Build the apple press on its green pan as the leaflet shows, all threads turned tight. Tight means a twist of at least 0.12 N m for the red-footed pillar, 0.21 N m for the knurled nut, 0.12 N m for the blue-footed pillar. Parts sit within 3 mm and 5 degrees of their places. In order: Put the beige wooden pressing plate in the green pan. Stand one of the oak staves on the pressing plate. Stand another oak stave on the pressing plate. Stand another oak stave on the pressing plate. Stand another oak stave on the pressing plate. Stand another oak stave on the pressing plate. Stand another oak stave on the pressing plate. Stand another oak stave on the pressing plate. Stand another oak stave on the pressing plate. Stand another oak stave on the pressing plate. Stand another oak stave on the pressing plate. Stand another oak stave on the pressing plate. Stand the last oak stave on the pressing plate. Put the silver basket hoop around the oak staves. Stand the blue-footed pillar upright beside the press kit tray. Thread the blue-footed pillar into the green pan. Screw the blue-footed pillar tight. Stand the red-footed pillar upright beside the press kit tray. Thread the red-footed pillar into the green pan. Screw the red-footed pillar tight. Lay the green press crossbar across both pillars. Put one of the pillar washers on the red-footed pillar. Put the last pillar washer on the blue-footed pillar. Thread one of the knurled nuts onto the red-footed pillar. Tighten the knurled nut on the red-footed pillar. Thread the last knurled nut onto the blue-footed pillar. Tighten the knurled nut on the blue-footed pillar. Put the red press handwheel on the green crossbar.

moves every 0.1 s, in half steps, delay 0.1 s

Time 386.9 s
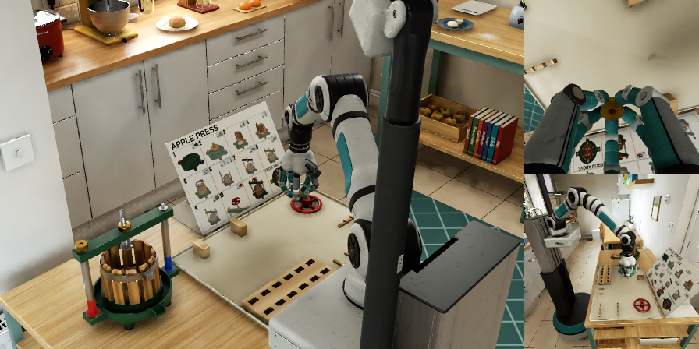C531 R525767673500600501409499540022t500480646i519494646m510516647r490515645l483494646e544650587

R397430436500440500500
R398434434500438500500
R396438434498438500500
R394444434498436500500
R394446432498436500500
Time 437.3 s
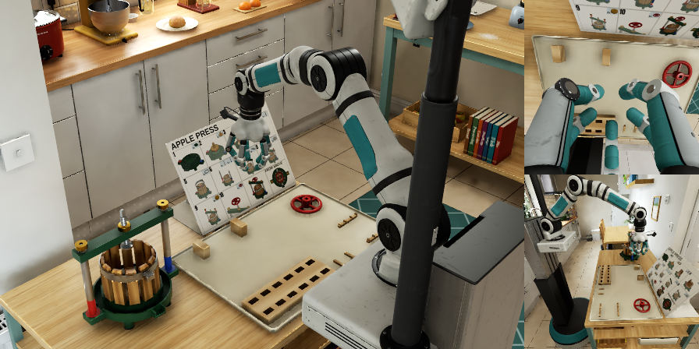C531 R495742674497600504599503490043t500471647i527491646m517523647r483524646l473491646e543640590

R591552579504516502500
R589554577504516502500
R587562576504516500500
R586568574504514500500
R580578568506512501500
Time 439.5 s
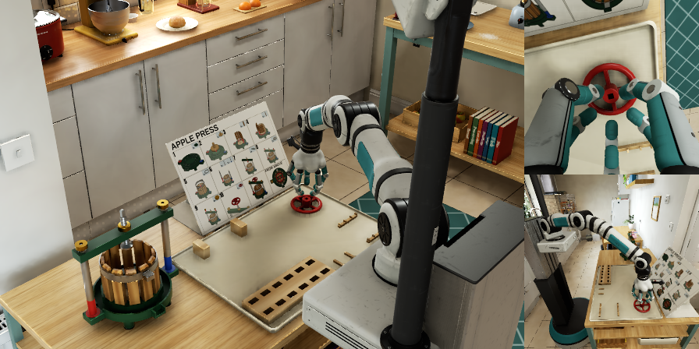C531 R537788712498600510594506466043t500471647i527491646m517523647r483524646l473491646e558682616

R500520496
R500536496
R500544498
R500538498
R500524498
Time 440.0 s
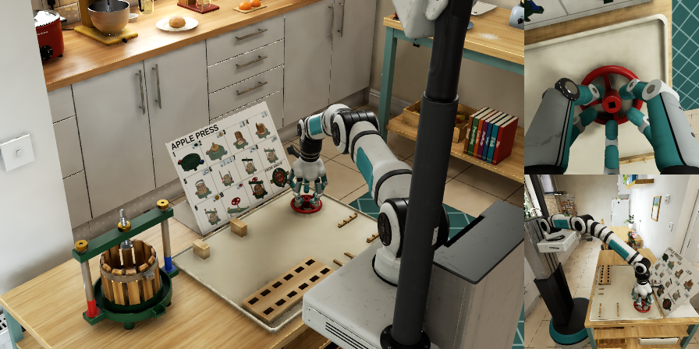C531 R537796712498600509594505466043t500471647i527491646m517523647r483524646l473491646e558688616

R500510496
hold
R500496498
hold
Rt500502500i499500500m499498500r500499500l501500500
Rt500506500i496501500m497496500r502497500l504501500
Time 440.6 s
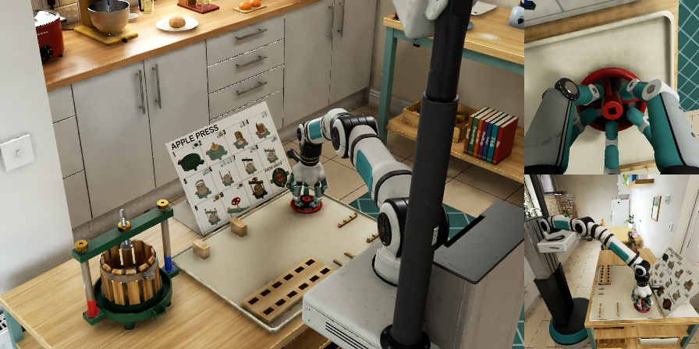C531 R537799712498600510594505466042t500471647i527491646m517523647r483524646l473491646e558691617

Rm497496500
Rt500506500i496501500m497496500r502497500l504502500
Rt500506500i496502500m497496500r502497500l504502500
Rt500506500i496502500m497496500r502497500l504502500
Rt500506499i496502500m497495499r503497500l505501500
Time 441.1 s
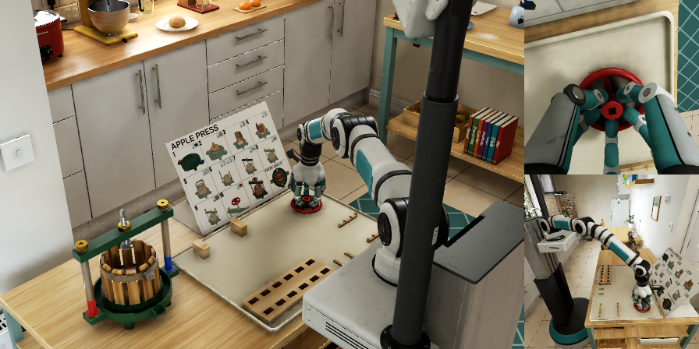C531 R537799712498600510594506466029t500480647i522493646m513518647r485520646l478493647e558691617

Rt500501499i496501500m497495499r503497500l505501500
Ri495501500m500499499r503497500l505501500
Ri500500499r502496500l500500499
Rt500504498i495502497m496495497r502497498l506502497
Rt500512494i484505491m489485491r509488492l517506490
Rt500516492i478507487m486481487r512484488l522507487
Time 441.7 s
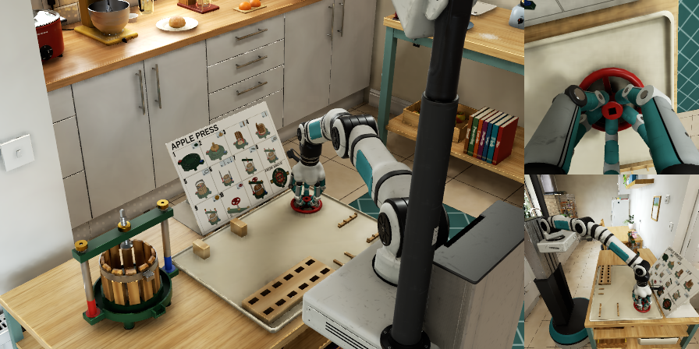C531 R537799712498600510594505466023t500481646i519494646m512516647r488516646l481494647e558691617

Rt500515492
R500494498
R500480498m486481487r512484488l522506487
R498460496502498500500i479506487m486481486r513484487l523506486
R489432485502494500500t500516491i477507486m485480485r514482486l524507485
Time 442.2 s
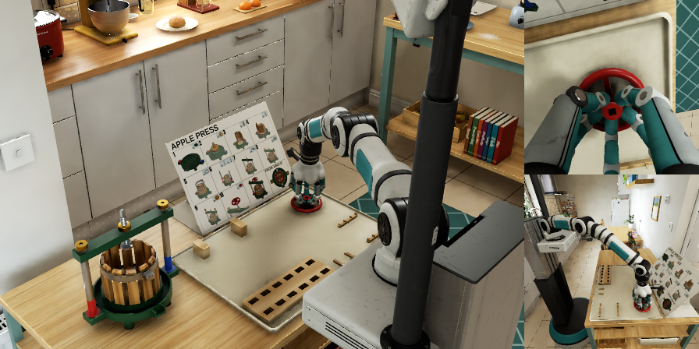C531 R537796712498599510594506466021t500483646i518495646m511515646r489515646l482495646e558690616

R475408472500492500500t500517489i476507484m484479483r515481485l526507483
R454394454498486500500t500519488i473508482m482477481r516479483l528508481
R438396436498480498500t500520488i473508481m482476480r517479482l529508480
R427406425500474498500
R419414420500472500500
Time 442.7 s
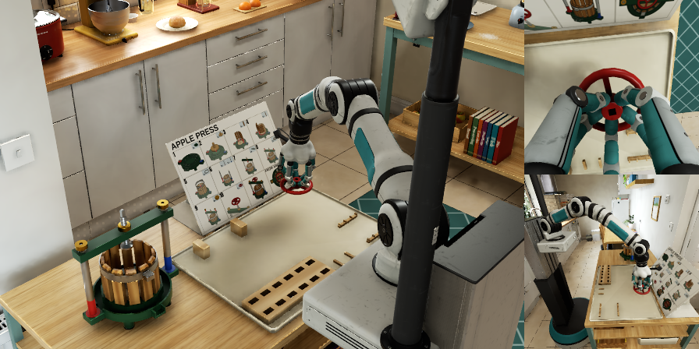C531 R526773702497599510598505478020t500483646i518495646m511515646r489515645l482495646e554665610

R415422416498470500500
R414426414498468500500
R412432413498468500500
R410434411498466500500
R408440409498466500500
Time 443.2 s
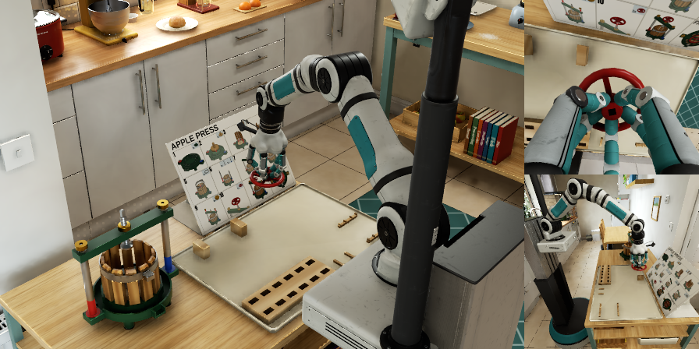C531 R502753679494599509600505507020t500483646i518495646m511515646r489515645l482495646e547643595

R408442409498464500500
R408446409498464500500
R408446409498464500500
R408450409498464500500
R408450409500462502500
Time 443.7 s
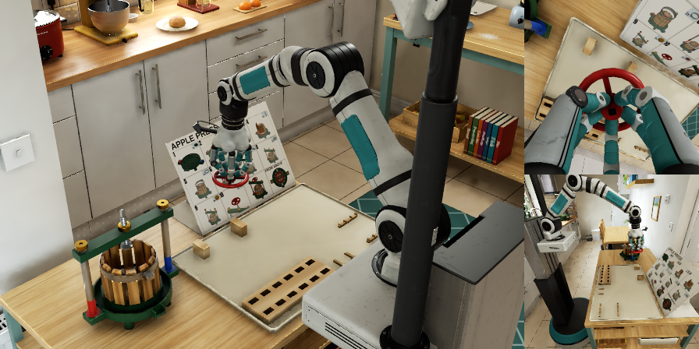C531 R477739655493600506592504539020t500483646i518495646m511515646r489515645l482495646e539633580

R408454409500462502500
R408456409498464500500
R406458409498464500500
R406458409498462502500
R408462407500462502500t500519488i473507482r518479482l529507480
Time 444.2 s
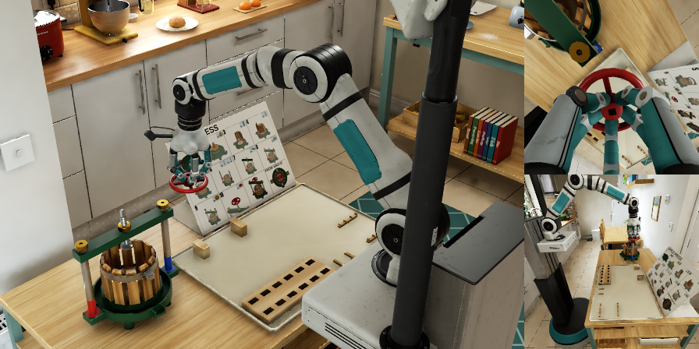C531 R451727630491600503573504569020t500483646i518495646m511515646r489515645l482495646e532630569

R408466407500462502500
R406468407500464500500
R408474409498466500500
R417484418498468502500
R432494431500474502500
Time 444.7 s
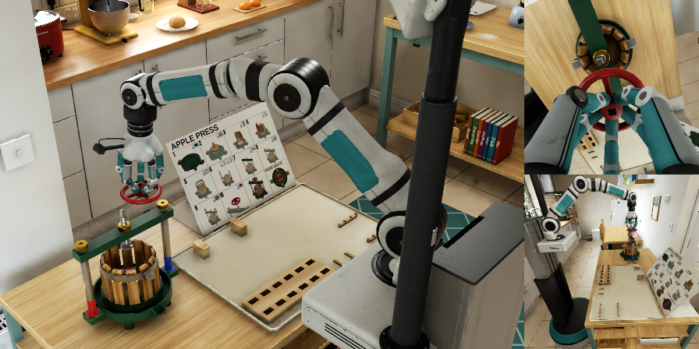C531 R425720605491600499545505589020t500483646i518494646m511515646r489515645l482494646e521634561

R460508458500484502500
R484518482
R500514498500498502500
hold
R504496500
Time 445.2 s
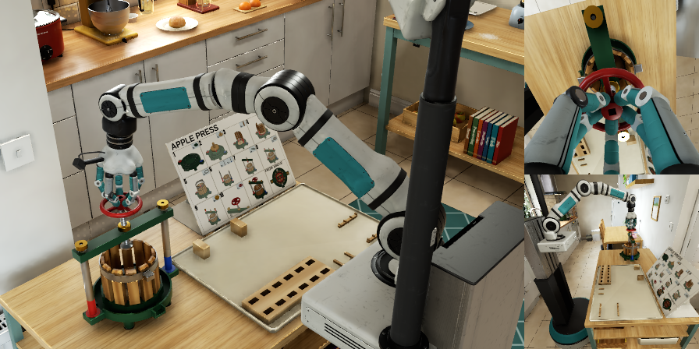C531 R416723598490600499536505593020t500483646i518494646m511515646r489515645l482494646e514639558

hold
hold
R504502500498498500500i473508482r519480482
R504508502
R504510502500498498500
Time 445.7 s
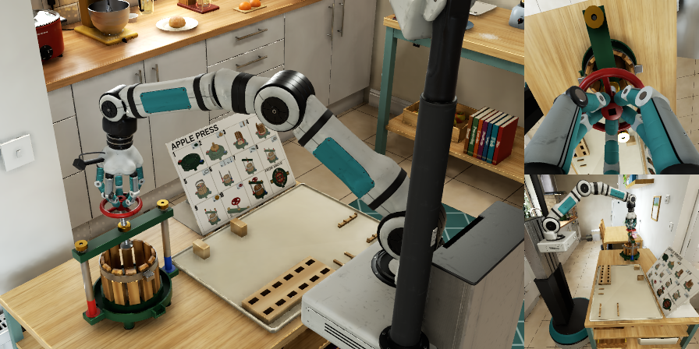C531 R416724597490600498535505594020t500483646i518494646m511515646r489515645l482495646e514640558

R504508500
R504512500
R504518500
R504522500
R502518500
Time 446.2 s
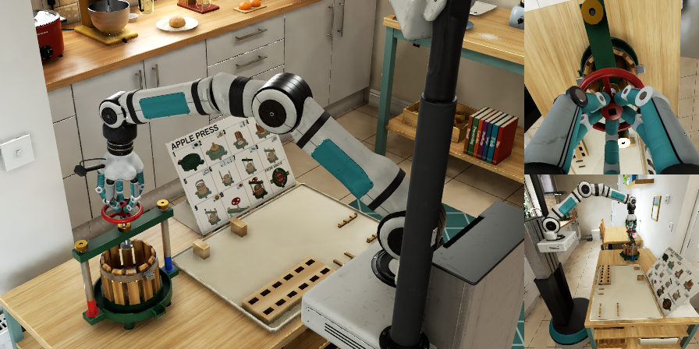C531 R416728598492600498534505594020t500483646i518494646m511515646r489515645l483495646e513641559

hold
R504498498
R504498498m481477481l529506481
hold
Rt500515492i479506487m485482486r515484487l523505486
Rt500505497i492502496m495493496r505494496l508502496
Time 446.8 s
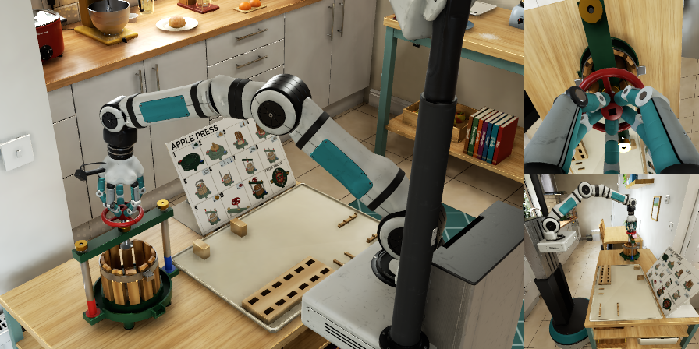C531 R416730598491600498534505594021t500483646i518494646m511515646r489515646l482494646e512642559

Rt500499500i500500501m501500500r500501500l499500500
Ri501500500
Rm500500499r500501500
Rt500499499i500500499m500500499l500500499
Rt500497499i502499499m501502499r499502499l498499499
Rt500492500i506497500m503505500r496505500l493497500
R504498500t500489501i510496500m506509500r493509500l490496500
Rt500490501l491497501
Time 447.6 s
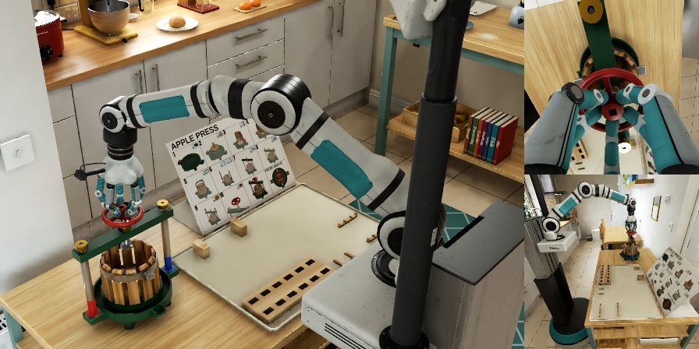C531 R416730598491600498534505594030t500478645i522493646m514519646r487519646l478493646e512642559

hold
Rr497504501
R504496500r499501501l498499500
R504482500
R506464499
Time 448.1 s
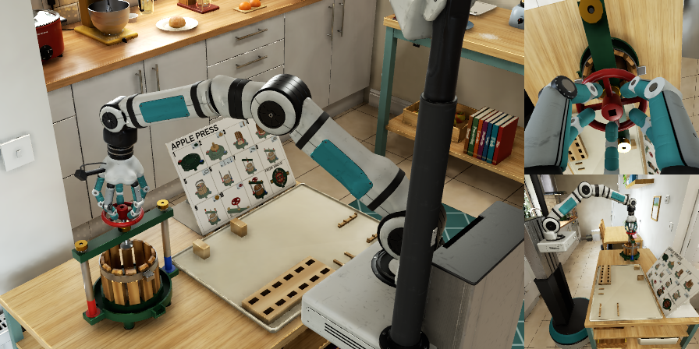C531 R416730598491600498534505594049t500468646i530490646m519526646r481527646l470490647e512642559

R521442492
R540428484
R571434472
R596454463
R604472457
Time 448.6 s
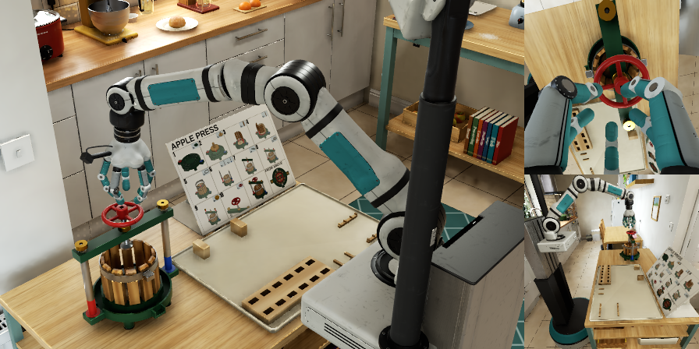C531 R424716594491600498534505594049t500468646i531490646m519526646r481527647l469490646e521631555

R598484461
R573494471
R548498482
R523500492
hold
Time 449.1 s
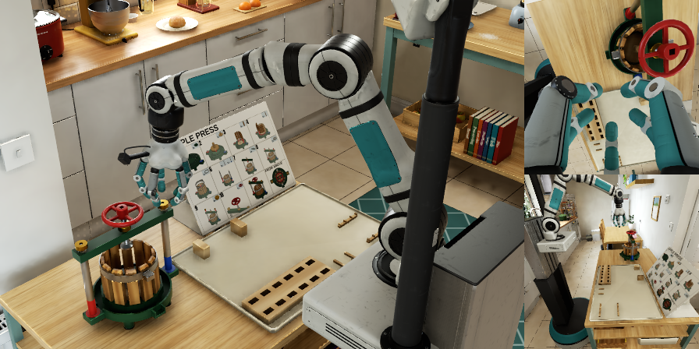C531 R445713586491600498534505594049t500468646i531490646m519526646r481527647l469490646e539617547

hold
hold
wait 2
R506498501
R506498503
hold
